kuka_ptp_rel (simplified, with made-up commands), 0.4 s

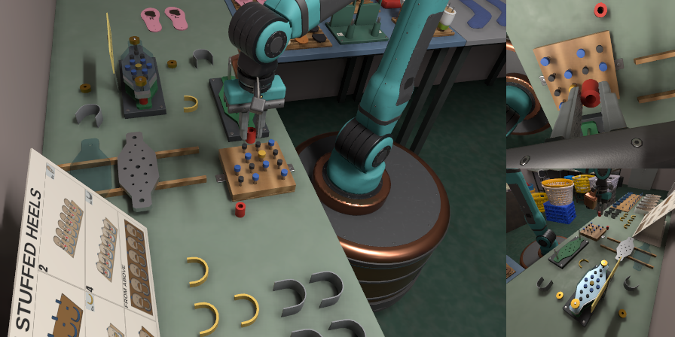R joints -27 -12 115 0 76 113, 480 216 923, 0 1 -100, 100 6 0, 21. Camera 650 865 1512, -19 -67 -72, -98 20 7

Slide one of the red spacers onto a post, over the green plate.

PTP_REL {A1 11.17, A2 -4.82, A3 3.84, A4 0.03, A5 0.97, A6 -11.18}
GRIP(14.9)
